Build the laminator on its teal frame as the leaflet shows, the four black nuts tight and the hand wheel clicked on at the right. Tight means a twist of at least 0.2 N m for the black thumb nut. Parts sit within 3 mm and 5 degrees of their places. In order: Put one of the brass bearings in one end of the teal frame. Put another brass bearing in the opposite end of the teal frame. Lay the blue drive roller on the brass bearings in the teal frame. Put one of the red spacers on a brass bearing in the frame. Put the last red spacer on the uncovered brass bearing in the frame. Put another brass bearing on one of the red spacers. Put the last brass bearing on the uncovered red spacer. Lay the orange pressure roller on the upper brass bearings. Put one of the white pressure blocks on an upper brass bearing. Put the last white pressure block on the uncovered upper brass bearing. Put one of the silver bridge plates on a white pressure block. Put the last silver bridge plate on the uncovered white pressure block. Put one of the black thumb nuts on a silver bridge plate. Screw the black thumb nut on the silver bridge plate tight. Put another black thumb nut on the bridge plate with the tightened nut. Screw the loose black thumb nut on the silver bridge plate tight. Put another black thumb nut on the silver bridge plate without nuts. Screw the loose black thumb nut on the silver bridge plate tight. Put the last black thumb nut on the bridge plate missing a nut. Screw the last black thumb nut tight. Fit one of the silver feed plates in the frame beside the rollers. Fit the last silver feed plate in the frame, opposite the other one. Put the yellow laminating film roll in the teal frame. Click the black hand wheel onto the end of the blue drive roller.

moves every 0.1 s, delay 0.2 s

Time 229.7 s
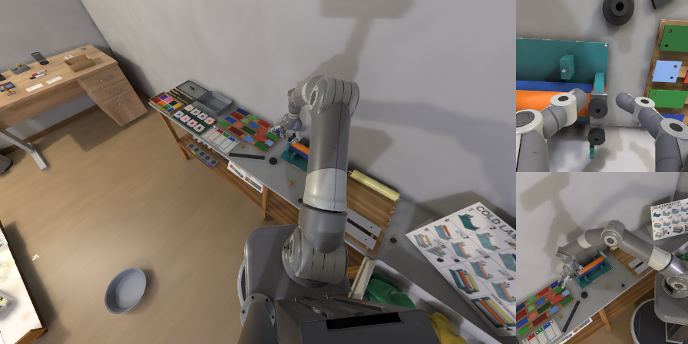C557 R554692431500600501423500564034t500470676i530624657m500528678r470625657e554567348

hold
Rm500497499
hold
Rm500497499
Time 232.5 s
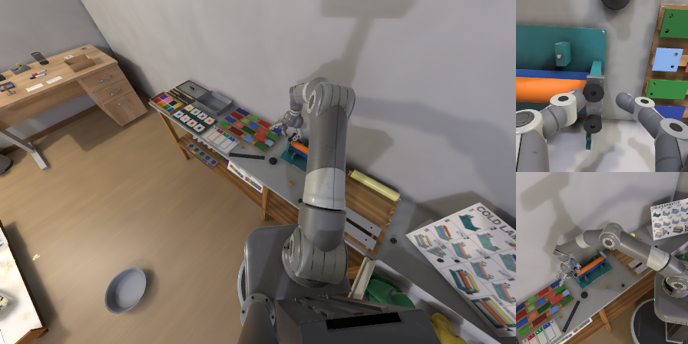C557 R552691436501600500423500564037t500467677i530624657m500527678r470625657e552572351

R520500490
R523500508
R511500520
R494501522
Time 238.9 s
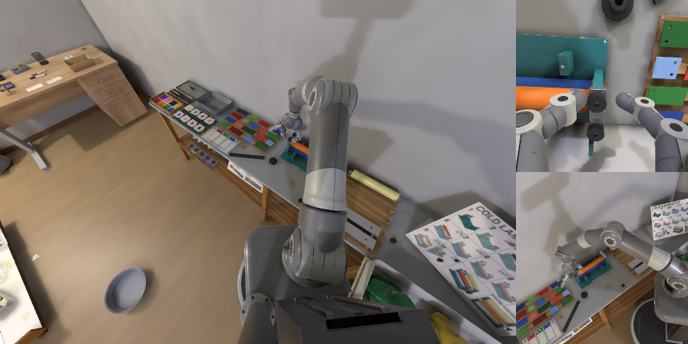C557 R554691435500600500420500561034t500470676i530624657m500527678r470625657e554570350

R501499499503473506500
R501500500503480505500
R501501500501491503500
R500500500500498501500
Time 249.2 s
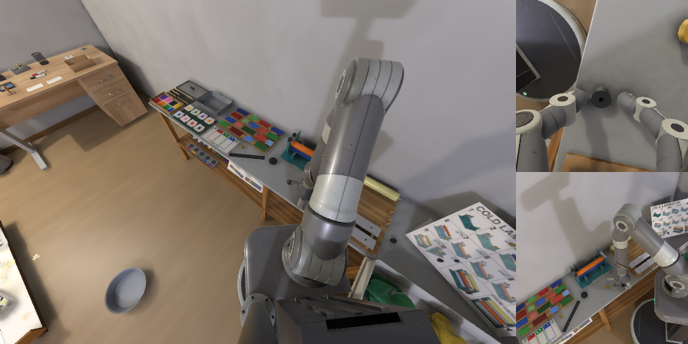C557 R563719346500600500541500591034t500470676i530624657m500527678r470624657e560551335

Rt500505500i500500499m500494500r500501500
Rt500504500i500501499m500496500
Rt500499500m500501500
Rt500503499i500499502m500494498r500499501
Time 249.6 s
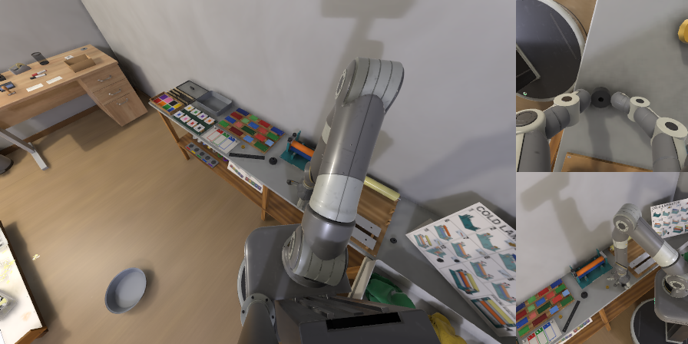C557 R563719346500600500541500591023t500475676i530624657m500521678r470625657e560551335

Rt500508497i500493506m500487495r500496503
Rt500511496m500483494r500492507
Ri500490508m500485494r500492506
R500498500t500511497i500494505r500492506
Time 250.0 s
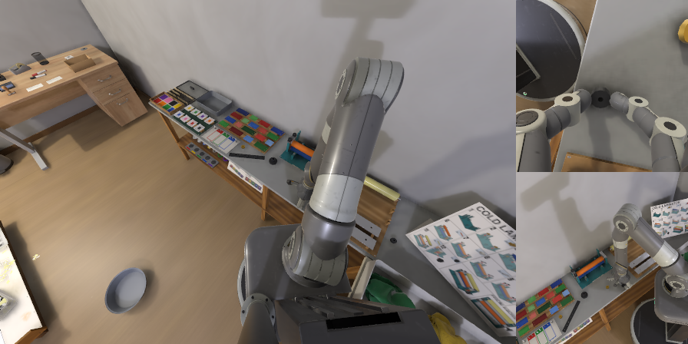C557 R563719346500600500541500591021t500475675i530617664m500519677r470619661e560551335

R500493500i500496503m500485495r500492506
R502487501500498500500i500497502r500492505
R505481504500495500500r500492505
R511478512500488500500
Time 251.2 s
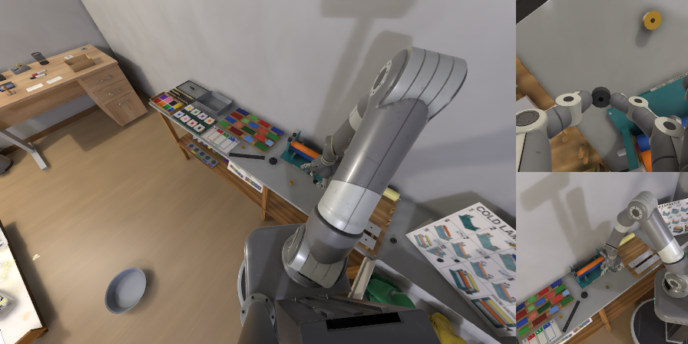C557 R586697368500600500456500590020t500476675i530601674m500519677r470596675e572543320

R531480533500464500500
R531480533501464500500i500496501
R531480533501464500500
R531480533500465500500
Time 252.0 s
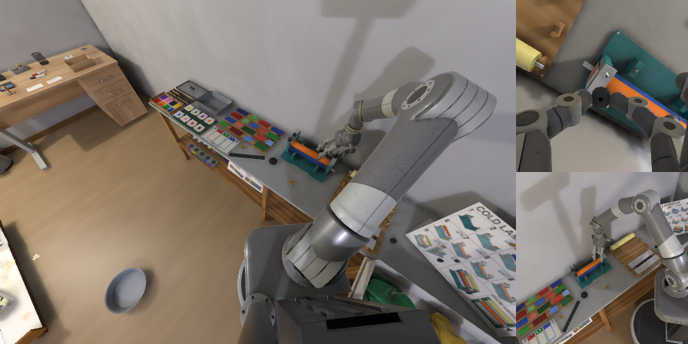C557 R613680396499600500400499503020t500476675i530594676m500519677r470595676e591554319

R505510507500494499500
R501509502501499499500
hold
R500500499
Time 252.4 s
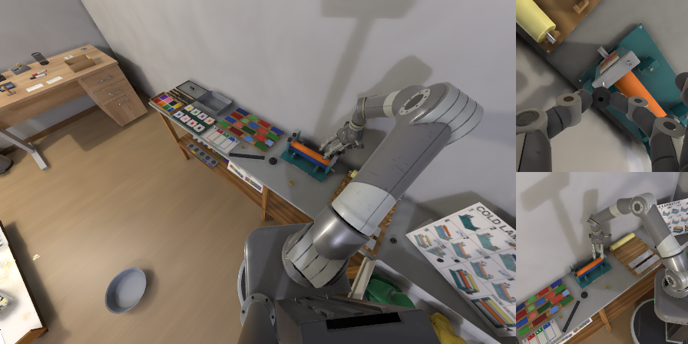C557 R616683400500600500401500489020t500476675i530594676m500519677r470595676e594559321

hold
hold
R499502500
R499505500
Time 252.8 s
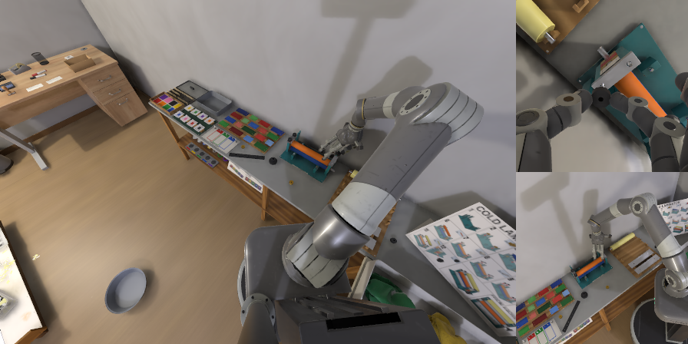C557 R617683400500600500401500489020t500476675i530594676m500519677r470595676e594558321

R500508500
R500509500
R500507500
R500506500
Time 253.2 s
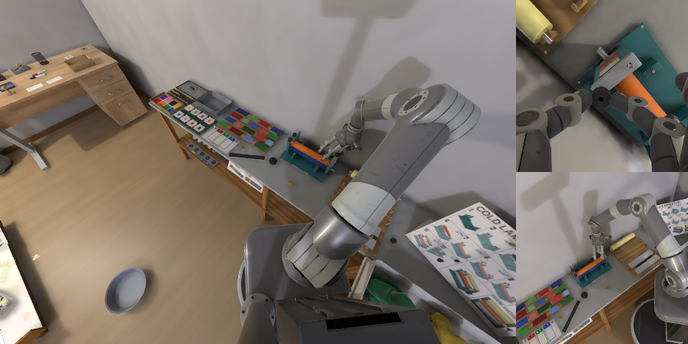C557 R616686400500600500401500490020t500476675i530594676m500519677r470595676e594560322

R500505500
R500505500
R500504500
R500503500
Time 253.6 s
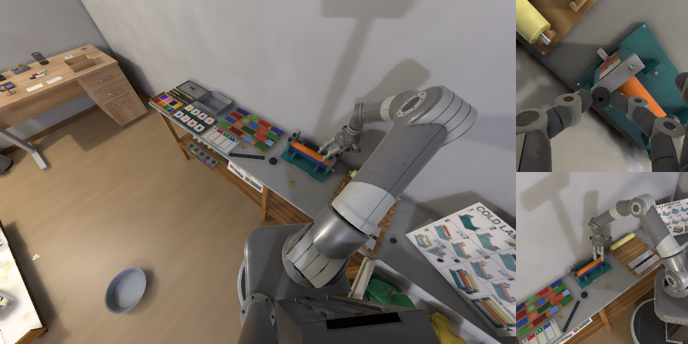C557 R616689400500600500401500490020t500476675i530594676m500519677r470595676e595561323

R500502500
R500502500
hold
hold
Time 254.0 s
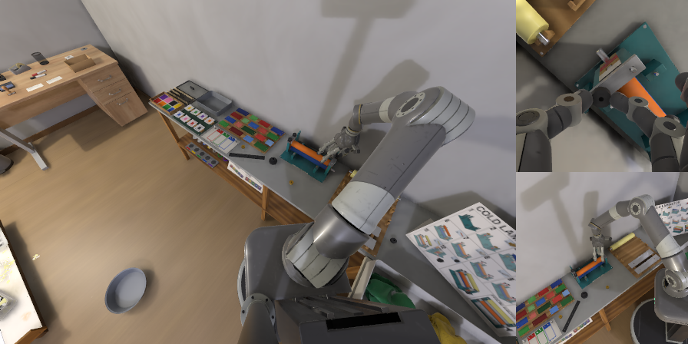C557 R616690400500600500401500489020t500476675i530594676m500520678r470595676e595562324

R500501500500522500500
R500501500500544500500
R500501500500551500500
R500501500500548500500
R500501499500529501500
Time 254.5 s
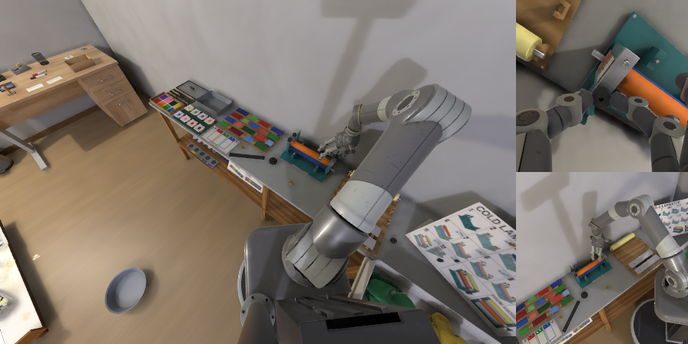C557 R616690400500600500405500532020t500477675i530594676m500520678r470595676e591560326

R500501499500510501500
hold
hold
Rt500507498m500487496
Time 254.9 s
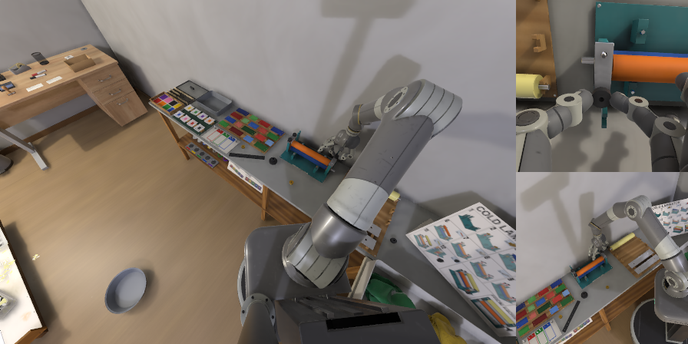C557 R616690400500600501424499564020t500477675i530594676m500520678r470595676e589560327

Rt500502499m500496499
Rt500499500m500501500
R500501500t500498500m500502500
Rt500497500m500503500
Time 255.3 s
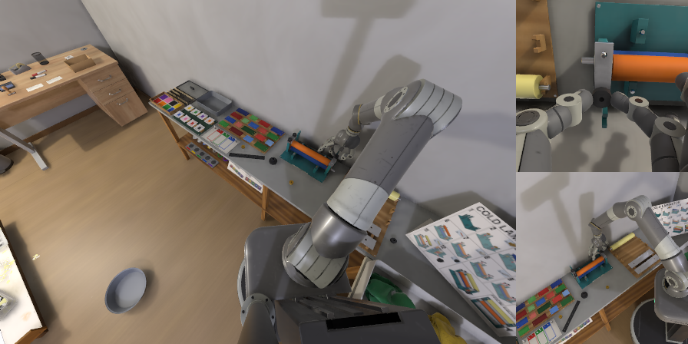C557 R616690400500600501423499564022t500476675i530594676m500521678r470595676e589560327

Rt500496500m500503500
Rt500496500i500502499m500504500r500502499
Rt500498500i500513494r500513493
Rt500499500i500517491r500519489
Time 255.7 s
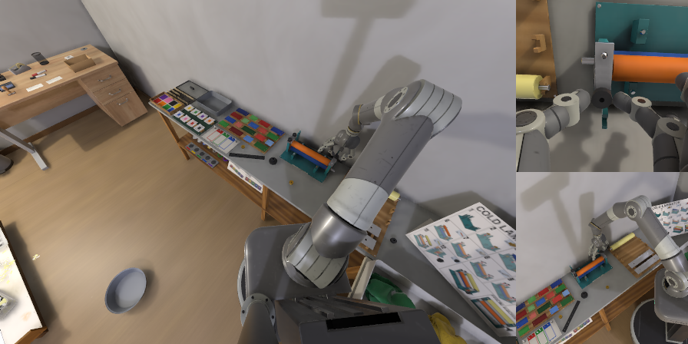C557 R616690400500600501423499564029t500472675i530595676m500525678r470595676e589560327

Rt500499500i500520488m500501500r500519488
R500500498i500517488m500501500r500515489
R501502490i500512491r500511491
R504504485i500507494r500508494
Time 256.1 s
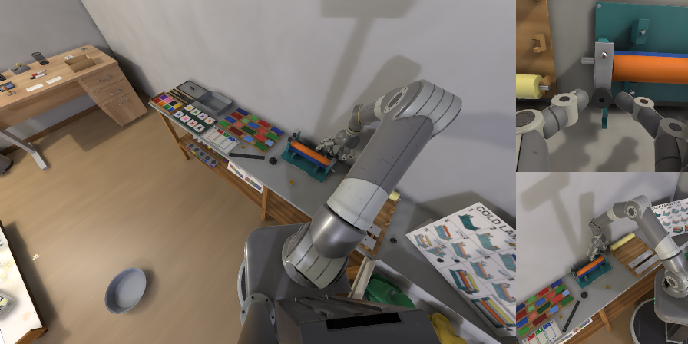C557 R616690400500600501423499564033t500471675i530617663m500527678r470616663e589560327

R511503497
R514501514
R503501522i500501499m500495499
R486501518m500493498
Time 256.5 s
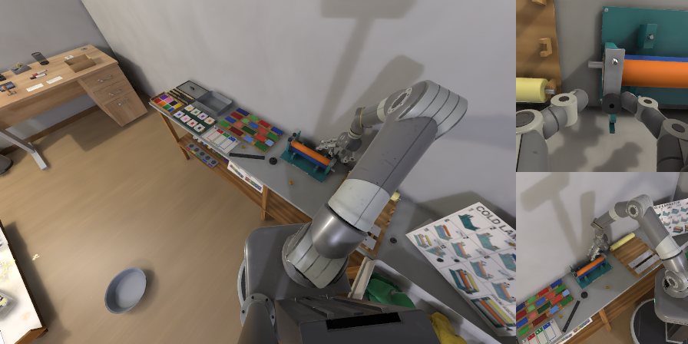C557 R620691399499600501423499564039t500471676i530624658m500532679r470625657e591561327

R477500501m500498499
R481499485
R497500478500500500500m500501501
R515500482t500504500
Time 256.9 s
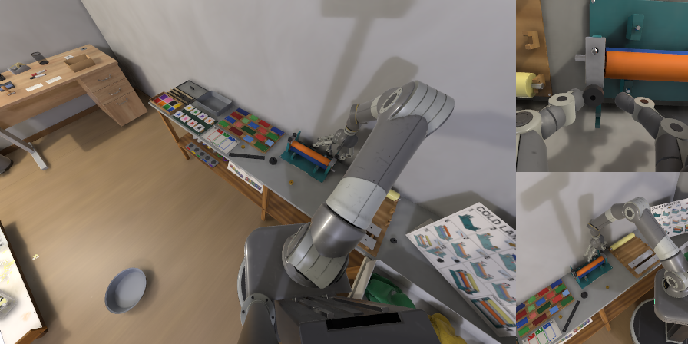C557 R613692400500600500423500564037t500467676i530624657m500527677r470624657e588560328

R522500498t500502500
R518500515
R503501522
R486501519m500493498
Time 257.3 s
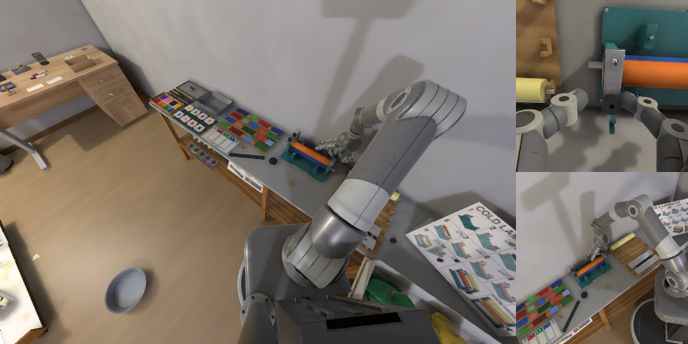C557 R620691399500600501423499564039t500470676i530624657m500533679r470624657e591561327

R477499502m500497499
R481499485m500499500
R496500478m500501500
R514500482t500504499
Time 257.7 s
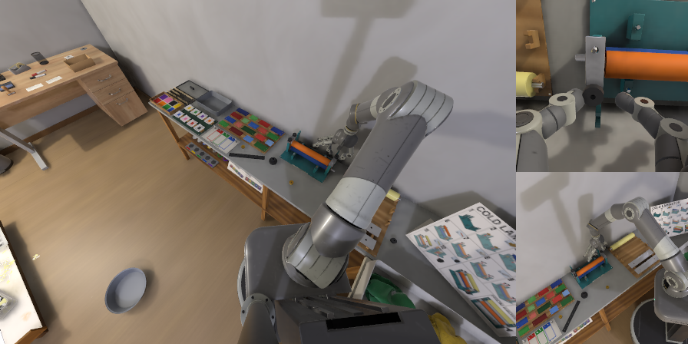C557 R613692401500600500423500564037t500467677i530624657m500527678r470624657e587560328

R523500498
R519500514
R503500521m500496499r500500499
R485501518m500493499
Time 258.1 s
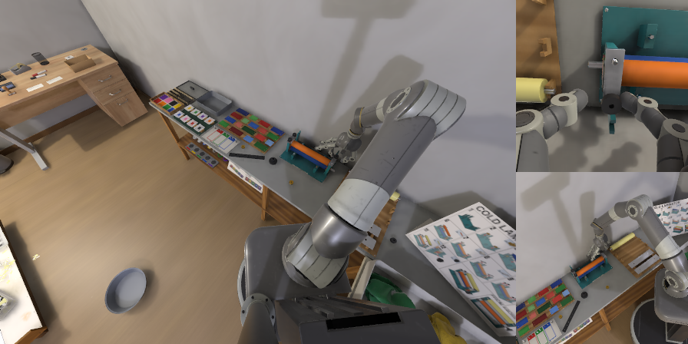C557 R620691399500600501423499564039t500470676i530624657m500533679r470624657e591561327

R477500502m500497500r500502498
R482499485m500499500
R496499478
R514499482m500501500
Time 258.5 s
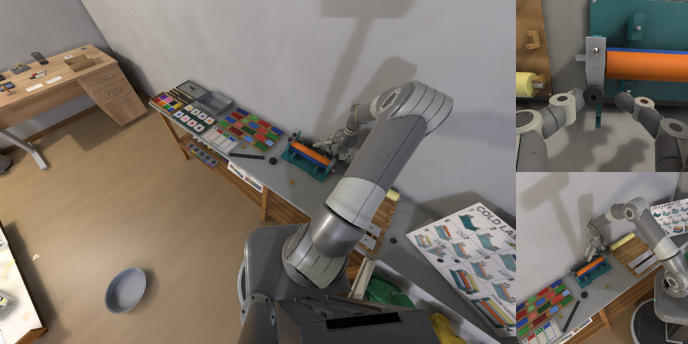C557 R613692400500600500423500564036t500467676i530624657m500527678r470622659e587560328

R523500498
R518501515
R503501522m500495499
R486501518
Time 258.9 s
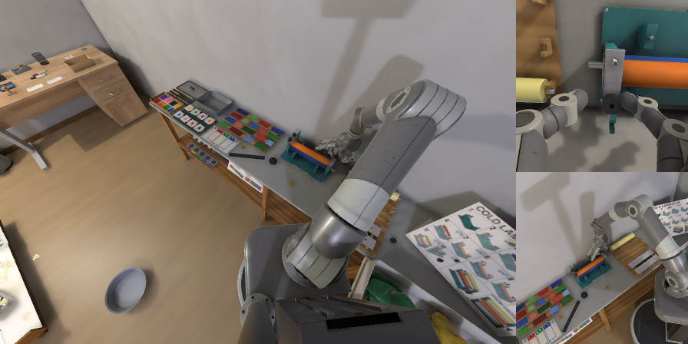C557 R620691399500600501423499564039t500470676i530624657m500533679r470623658e591561327

R477499502
R482499485e496486491
R496500478m500500501
R514499482m500501500
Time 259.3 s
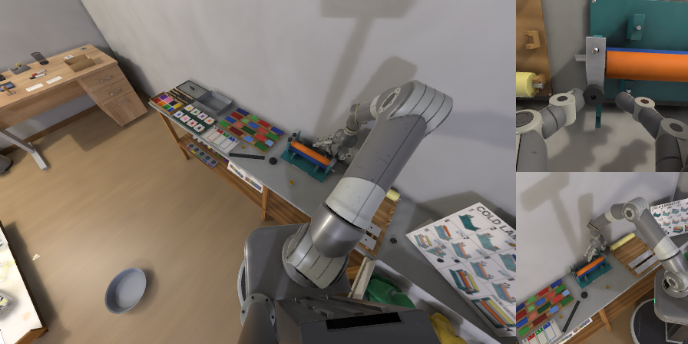C557 R613692400500600500423500564037t500467676i530624657m500527678r470623658e588560328

R522500498
R518501515
R503500522m500495499
R485500519m500493499
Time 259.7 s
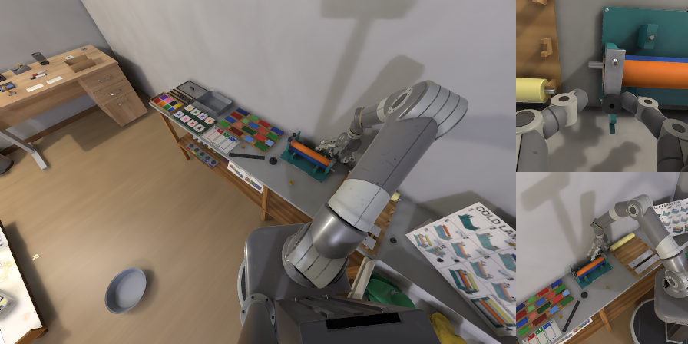C557 R620691399500600501423499564039t500470676i530624657m500533679r470623658e591561327

R477499502m500497500
R482499485m500499500
R497500477m500501500
R514500481
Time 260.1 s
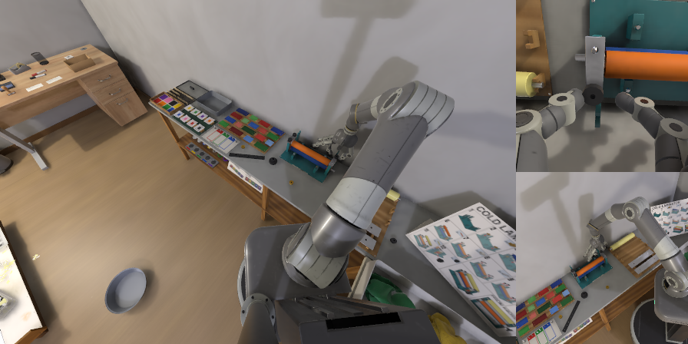C557 R613692401500600500423500564037t500467676i530624657m500527678r470623658e588560328

R522500498
R518501515
R503501522m500495499
R485501519m500493499
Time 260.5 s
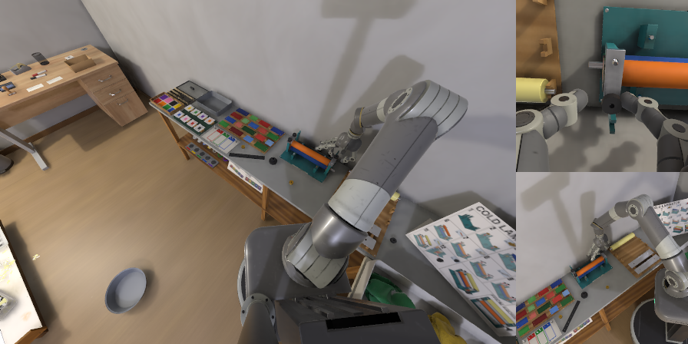C557 R620691399500600501423499564039t500470676i530624657m500533679r470623658e591561327

R477499502m500497500
R482499485m500499500
R497500477m500501500
R514500481
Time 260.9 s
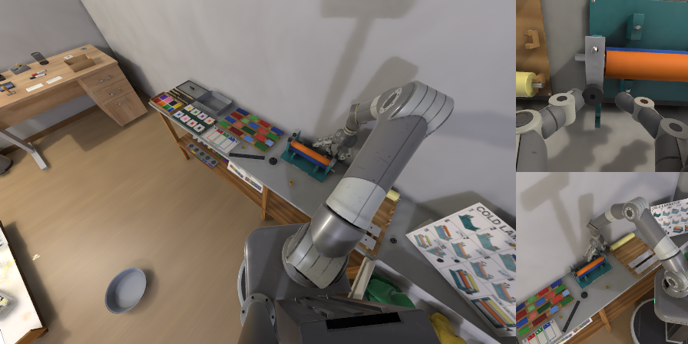C557 R613692401500600500423500564036t500467676i530624657m500527678r470623658e588560328

R522500498
R518500515
R503500522m500495499
R485501519m500493499
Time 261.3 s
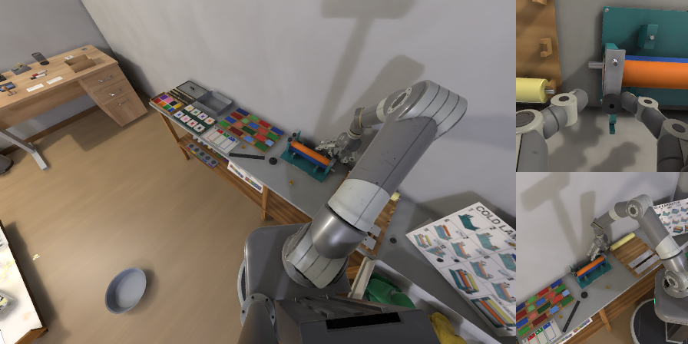C557 R620691399500600501423499564039t500470676i530624657m500533679r470623658e591561327

R477500502m500498500
R482499485
R497500477
R513500480
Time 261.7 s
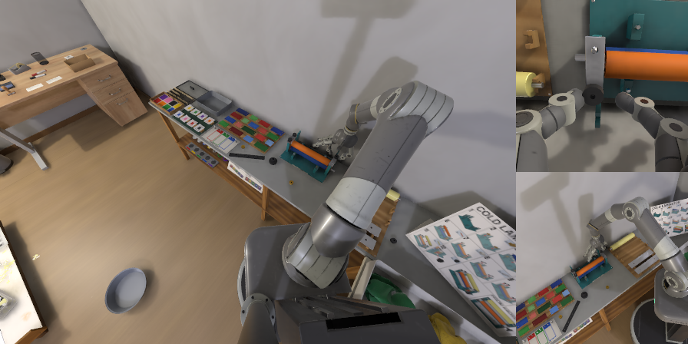C557 R613692401500600500423500564037t500467676i530624657m500527678r470623658e588560328

R514500488
hold
hold
Rm500497499
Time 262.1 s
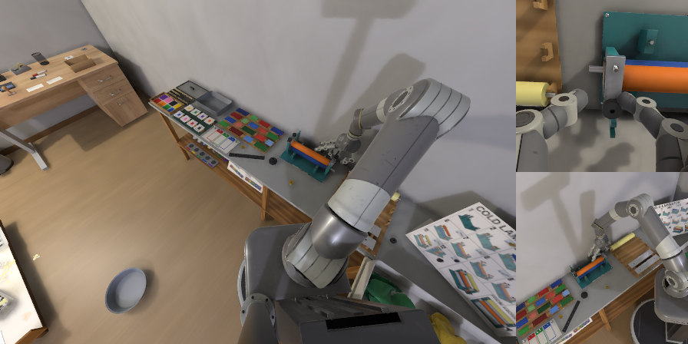C557 R617692395500600501423499564036t500470676i530624657m500530679r470623658e590558325

Rm500497499
Rm500496499
R505500505
R513500515m500495499
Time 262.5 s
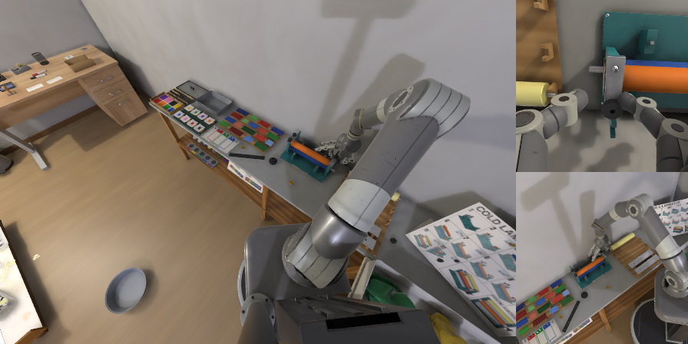C557 R617692395500600500423500564036t500470676i530624657m500530678r470623658e590558325

R510500522
R495500522m500492498
R480500510
R476499492m500501500
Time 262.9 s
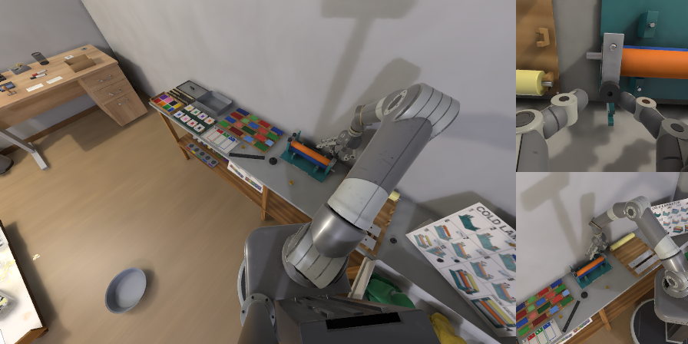C557 R618692403500600500423500564032t500470676i530624657m500526678r470623658e589563329

R489499480t500501500m500502501
R506500478t500504499
R520500489
R522501507m500501500
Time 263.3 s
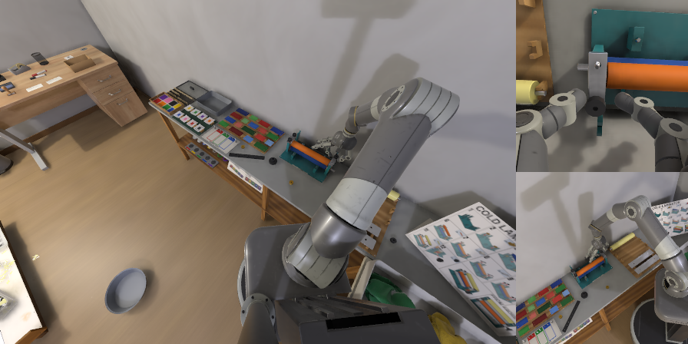C557 R615691397500600501423500564034t500469676i530624657m500527678r470623658e589558326

R511500520
R494500523m500494499
R480500511
R477499492
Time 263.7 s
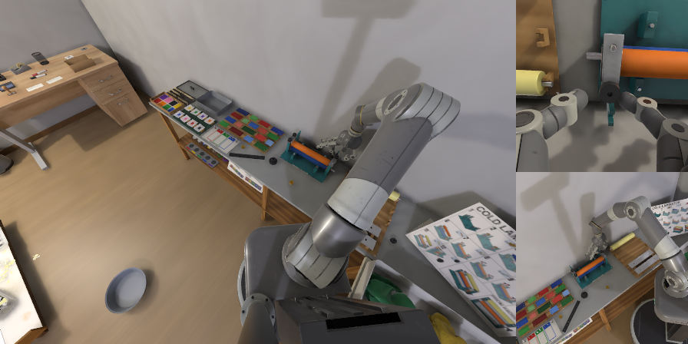C557 R618692403500600500423500564035t500470676i530624657m500529678r470623658e589563329

R489500479
R506500478
R520499490
R522500507t500501500
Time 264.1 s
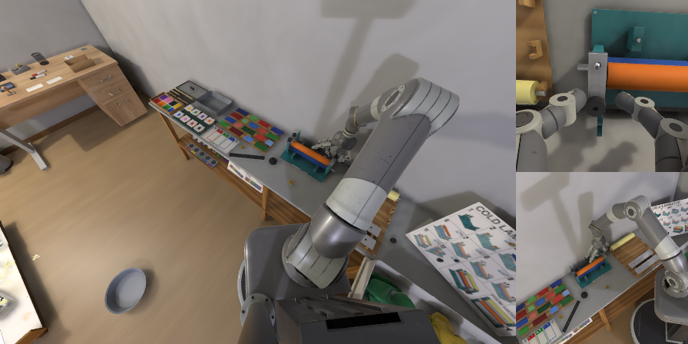C557 R615691397500600501423500564034t500470676i530624657m500527678r470623658e589558326

R511501519
R494501522
R480500511m500496499
R477499493
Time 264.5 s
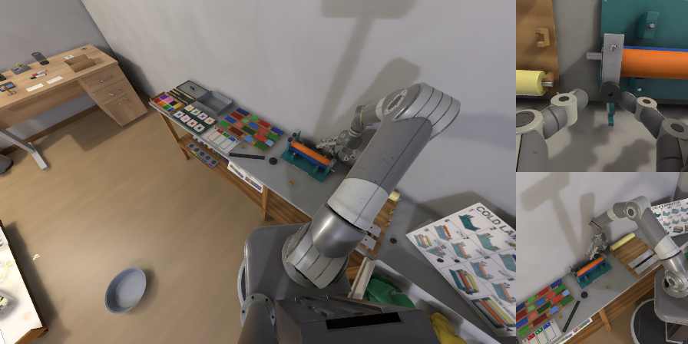C557 R618692403500600500423500564034t500470676i530624657m500528678r470623658e589563329

R489499480m500500499
R506500478m500501500
R520500489m500501500
R522501507
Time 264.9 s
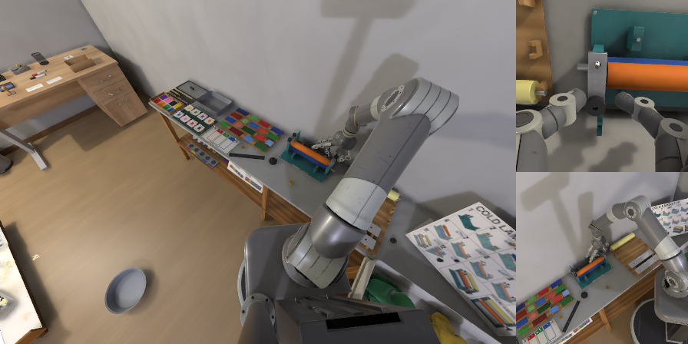C557 R615691397500600501423500564035t500469676i530624657m500527678r470623658e589558326

R511500520m500498500
R494501522m500494499e498511511
R480500510m500496499e494501506
R477499492
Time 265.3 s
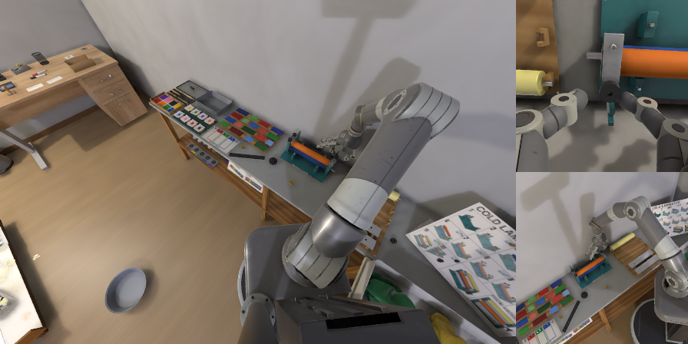C557 R618692403500600500423500564035t500470676i530624657m500529678r470623658e590563329

R489499480
R506500478t500504499
R520500490
R522500508m500500501
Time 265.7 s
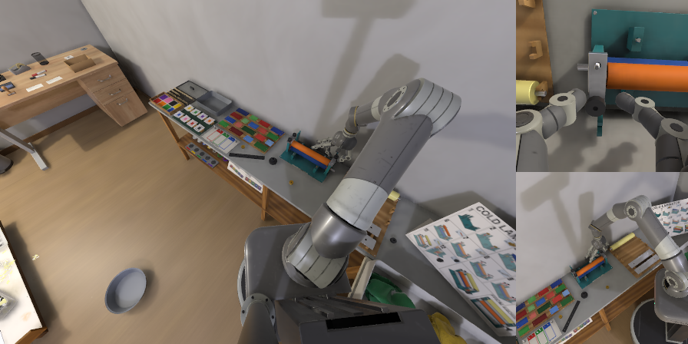C557 R615691397500600501423500564034t500469676i530624657m500527678r470623658e589558326

R511500520m500498500
R494501522m500494499
R480500511m500496499
R477499492m500499500
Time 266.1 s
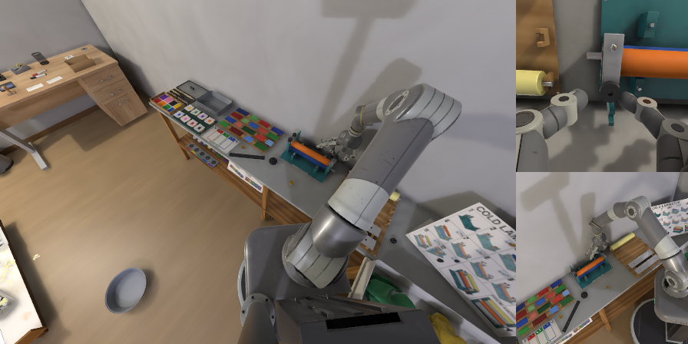C557 R618692403500600500423500564035t500470676i530624657m500528678r470623658e590563329

R489499480t500501500r500502498
R506500478t500504499
R520500489
R522500507
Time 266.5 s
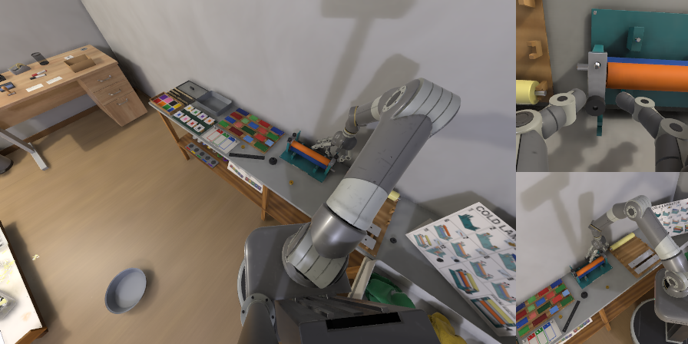C557 R615691397500600501423500564035t500469676i530624657m500528678r470623658e589558326

R511500520
R494501523m500493498
R480501511
R477499492m500499500
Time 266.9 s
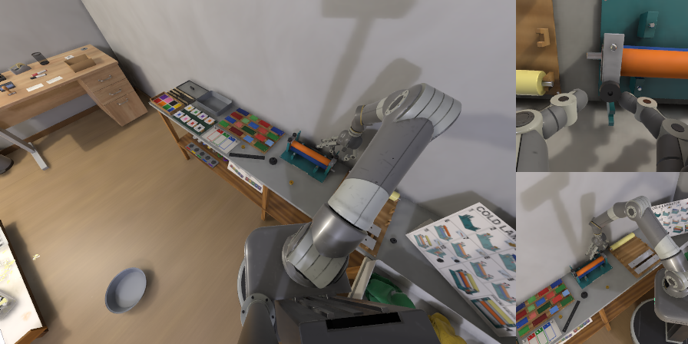C557 R618692403499600500423500564035t500470676i530624657m500528678r470623659e590563329

R489499479
R506500477
R520499489t500503500
R522500508
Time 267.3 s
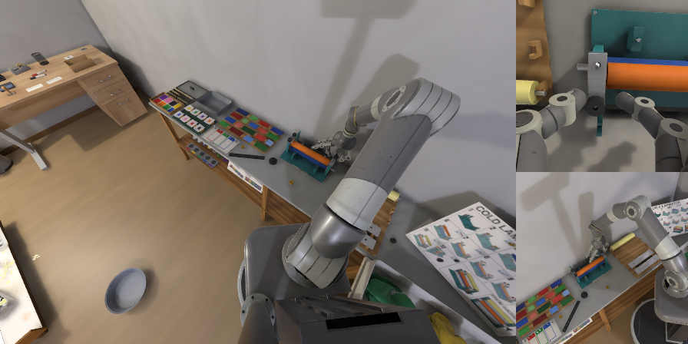C557 R615692397500600500423500564035t500469676i530624657m500527678r470623659e589558326

R511500520
R494501522m500493498
R480500511
R477499492m500499500
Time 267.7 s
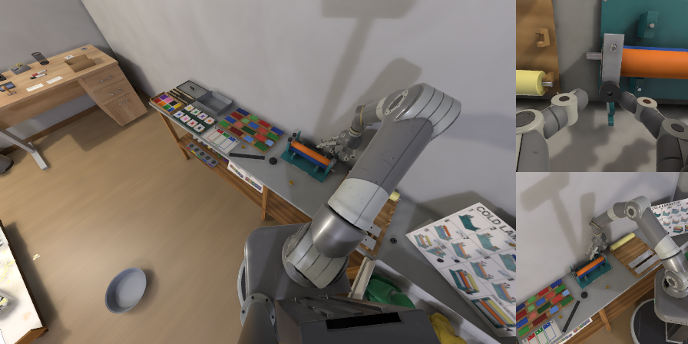C557 R618692403500600500423500564034t500471676i530624657m500528678r470623659e590563329

R489499480
R506500478
R520500489t500503499
R522501507t500501500
